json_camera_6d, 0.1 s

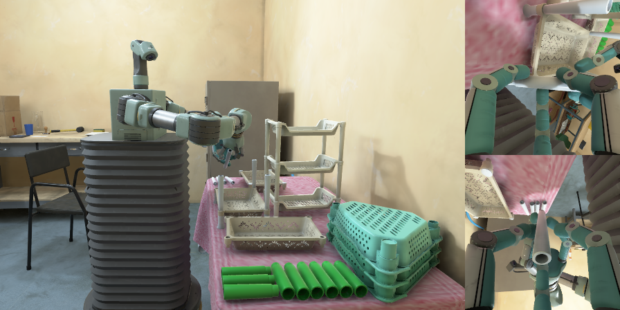R -17 -2 1450, -19 57 80, -92 -38 5, 36, tips 0 -26 146, 22 13 147, -22 13 146. L -29 27 1498, 25 82 -51, 69 -52 -51, 31, tips 0 29 147, 27 -12 147, -11 -6 144. Base. Camera 459, 1 -98 -17
{"right": {"position": [-0.017, -0.002, 1.450], "rotation": [-0.333, 0.729, -0.599, -0.924, -0.378, 0.054], "gripper": 0.036, "thumb": [0.000, -0.026, 0.146], "index": [0.022, 0.013, 0.147], "middle": [-0.022, 0.013, 0.146]}, "left": {"position": [-0.029, 0.027, 1.498], "rotation": [0.683, 0.228, 0.694, 0.688, -0.520, -0.506], "gripper": 0.031, "thumb": [0.000, 0.029, 0.147], "index": [0.027, -0.012, 0.147], "middle": [-0.011, -0.006, 0.144]}, "base": [0.000, 0.000, 0.000]}

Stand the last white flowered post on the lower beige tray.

{"right": {"position": [-0.017, -0.001, 1.450], "rotation": [-0.333, 0.729, -0.599, -0.924, -0.378, 0.054], "gripper": 0.028, "thumb": [0.000, -0.022, 0.146], "index": [0.018, 0.010, 0.147], "middle": [-0.018, 0.011, 0.146]}, "left": {"position": [-0.029, 0.027, 1.499], "rotation": [0.683, 0.228, 0.694, 0.688, -0.521, -0.506], "gripper": 0.017, "thumb": [0.000, 0.028, 0.147], "index": [0.023, -0.015, 0.146], "middle": [-0.002, 0.000, 0.139]}, "base": [0.000, 0.000, 0.000]}
